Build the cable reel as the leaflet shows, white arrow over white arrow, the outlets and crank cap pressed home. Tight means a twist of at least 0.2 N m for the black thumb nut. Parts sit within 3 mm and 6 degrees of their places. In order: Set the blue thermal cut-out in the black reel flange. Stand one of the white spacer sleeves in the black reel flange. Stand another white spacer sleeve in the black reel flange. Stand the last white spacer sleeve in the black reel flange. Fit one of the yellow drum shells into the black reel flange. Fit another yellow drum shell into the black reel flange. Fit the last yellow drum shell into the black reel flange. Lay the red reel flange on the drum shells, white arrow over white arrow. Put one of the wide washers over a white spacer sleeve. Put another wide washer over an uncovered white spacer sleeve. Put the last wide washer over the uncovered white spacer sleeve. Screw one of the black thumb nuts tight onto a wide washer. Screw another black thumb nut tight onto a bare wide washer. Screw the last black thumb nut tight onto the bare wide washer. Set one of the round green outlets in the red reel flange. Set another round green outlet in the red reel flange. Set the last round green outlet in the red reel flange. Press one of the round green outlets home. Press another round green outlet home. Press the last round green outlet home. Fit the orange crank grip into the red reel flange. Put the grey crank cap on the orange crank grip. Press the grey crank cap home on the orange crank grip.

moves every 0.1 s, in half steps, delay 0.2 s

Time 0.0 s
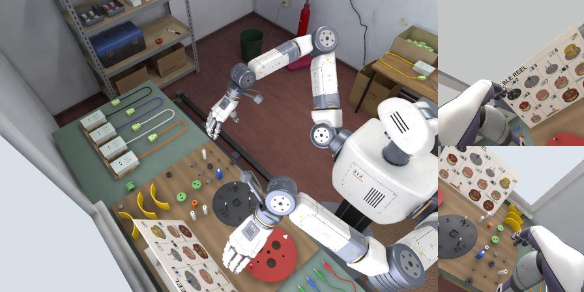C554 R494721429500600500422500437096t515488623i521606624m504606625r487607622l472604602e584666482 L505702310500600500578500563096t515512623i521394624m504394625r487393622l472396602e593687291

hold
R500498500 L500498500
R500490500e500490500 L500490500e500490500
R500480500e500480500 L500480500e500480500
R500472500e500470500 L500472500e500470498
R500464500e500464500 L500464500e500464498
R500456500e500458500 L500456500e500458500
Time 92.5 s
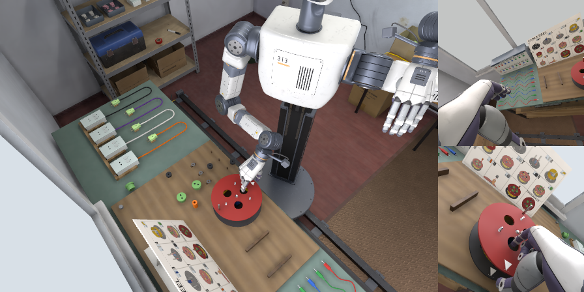C554 R518773394498600496422496437042t515508624i515587626m506544573r490540563l478539557e496741483 L608652380500600500545500589096t515512623i521394624m504394625r487393622l472396602e686651387

R492444502500494500500t500506500i500494500r500500502
R471446508500482500500t500511500i500488500
R453464515501470498500t500511500i500488500
R442486517503464499500t500509500i500495500e409472534
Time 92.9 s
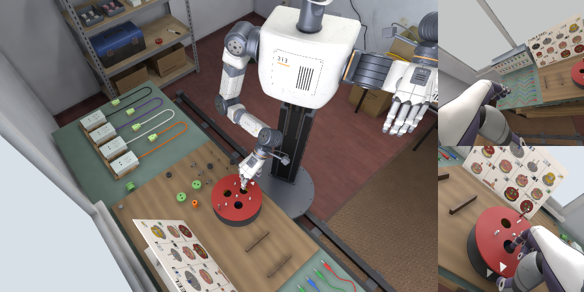C554 R517767395498600496423496436038t515510624i515583625m506544574r490540565l478539559e496741482 L608652380500600500545500589096t515512623i521394624m504394625r487393622l472396602e686651387

R440502516503464499500t500502500i500496500e405462541
R440508516500462500500t500502500i500497500e404454546
R443508516500462500500i500496500e410446547
R440508516501462498500t501512497i502488497m500500498r500500498l501501499
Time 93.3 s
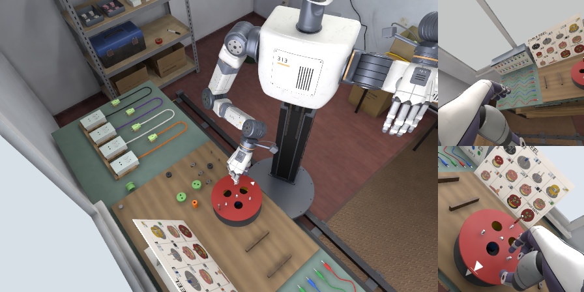C554 R506763398499600497441497419021t515522624i515573625m506544574r490540566l478539559e479735489 L608652380500600500545500589096t515512623i521394624m504394625r487393622l472396602e686651387

R440508516501462498500t500505499i500495499m499500500r500500499l501500500
R442510517502462501500t499499501i499503501m500500501r500500501
R442510517502462501500r500500501
R442510517503462499500t500497501
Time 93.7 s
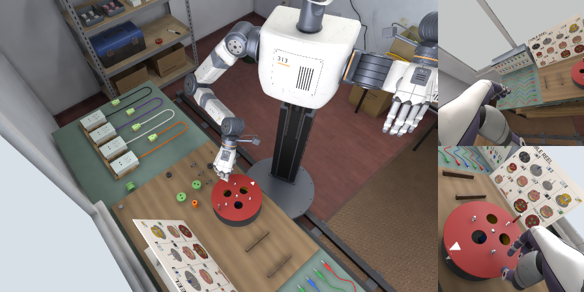C554 R493764401500600498466498406009t516529623i516563624m506544573r490540565l479539559e460722498 L608652380500600500545500589096t515512623i521394624m504394625r487393622l472396602e686651387

R442510517501464498500
R443512516500464500500
R443520516500464500500
R455538511500472500500
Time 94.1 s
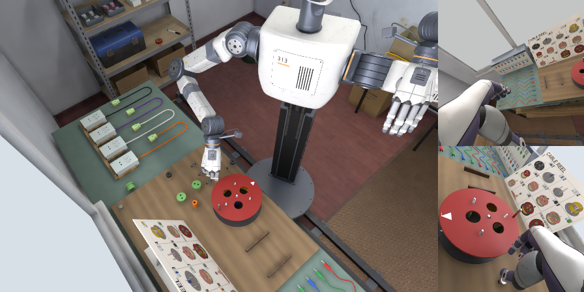C554 R481766405500600499493499400017t515524625i515569626m506544574r490540566l479539559e446706504 L608652380500600500545500589096t515512623i521394624m504394625r487393622l472396602e686651387

R469556508500482500500
R485564505501490498500
R494556501
R500532500500498500500
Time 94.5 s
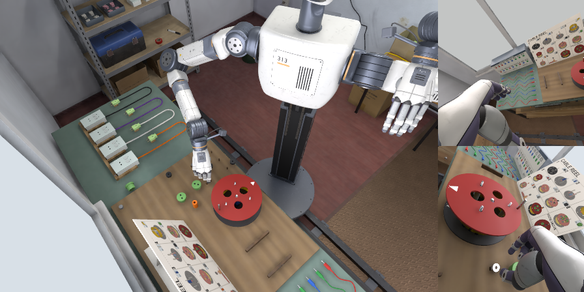C554 R471774408500600500513500401017t515524625i515569626m506544574r490540566l479539559e441697504 L608652380500600500545500589096t515512623i521394624m504394625r487393622l472396602e686651387

R501512503
hold
hold
R501508498
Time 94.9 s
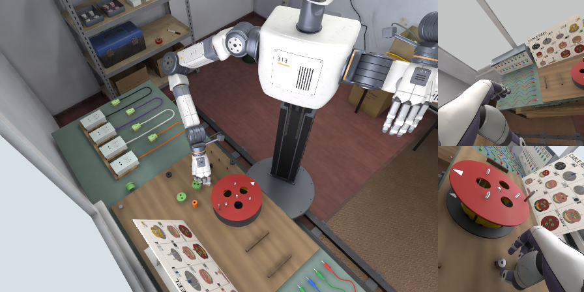C554 R470782408500600500516500401017t515524625i515569626m506544574r490540566l479539559e442700503 L608652380500600500545500589096t515512623i521394624m504394625r487393622l472396602e686651386

R501520498t500507500i500494500
R501526498
R500526500t500506500i501493500
R500518500t500502499i500496499
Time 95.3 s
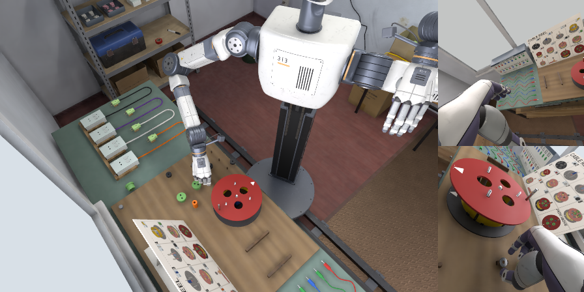C554 R471784408500600500516500401015t515526625i515568626m506544574r490540566l479539559e443701503 L608652380500600500545500589096t515512623i521394624m504394625r487393622l472396602e686651387

R500508500t500504499i500495499m500500498r500500498l500500499
Rm500500497r500500497l500500498
Rm500500497
Rm500500497r500501498l500501498
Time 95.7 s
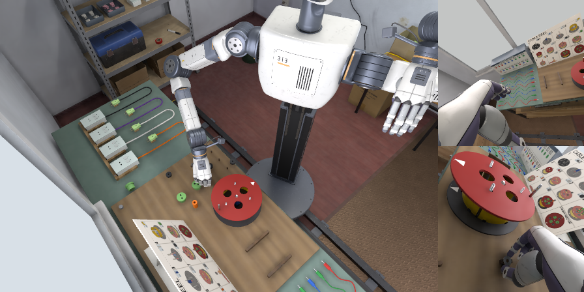C554 R471787408500600500516499401007t515531624i515562625m506544574r490540565l479539559e444703502 L608652380500600500545500589096t515512623i521394624m504394625r487393622l472396602e686651387

Ri501496499
R499504502502500501500t500504499r500501499
R499500502l500500499
R501478503
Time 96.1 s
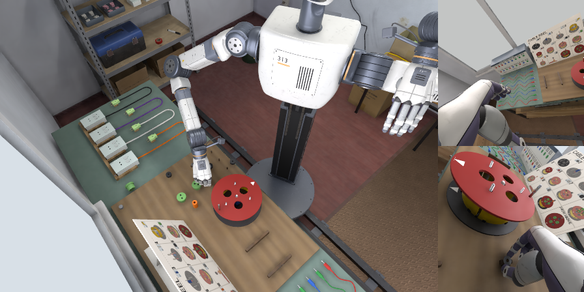C554 R471787407500600499516499401006t515532624i515561626m507544570r490541563l479540557e444703502 L608652380500600500545500589096t515512623i521394624m504394625r487393622l472396602e686651387

R502450501
R505422496
R513410494
R536418485
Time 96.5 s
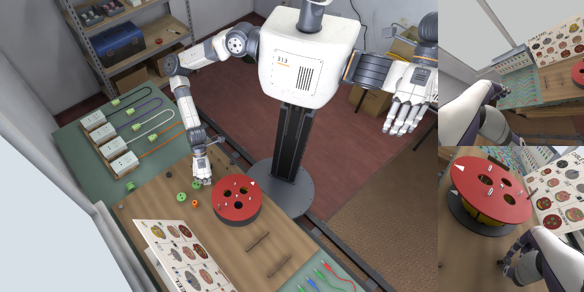C554 R471782408500600500516500401006t515532624i516561626m507544570r490541562l478540556e443701503 L608652380500600500545500589096t515512623i521394624m504394625r487393622l472396602e686651386

R558436476
R575460468
R588480463e527564451
R591492461e536570444
